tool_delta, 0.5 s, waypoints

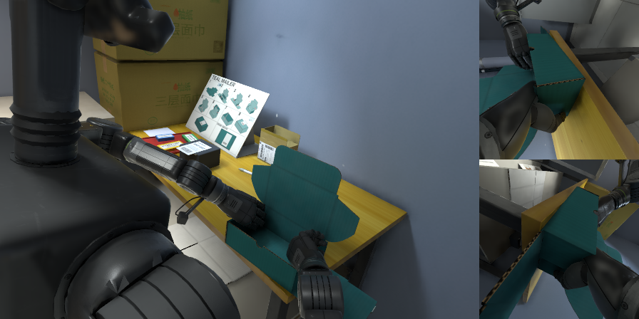R 241 499 558, 70 32 64, -68 3 73, 0, tips 15 43 123, 22 55 126, 6 53 126, -11 43 119, -28 49 109. L 86 523 692, 47 67 58, -75 -4 66, 4, tips 16 -39 122, 20 -57 123, 5 -58 124, -12 -58 122, -28 -59 109. Base. Camera 549, 4 43 90, 100 -10 0

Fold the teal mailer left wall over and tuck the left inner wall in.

R507500503500497499500t505533480i497479490m498489493r500500500l500501500 L509500508501489499496t504469483i500513494m500508496r501504498l500499500 B500500500
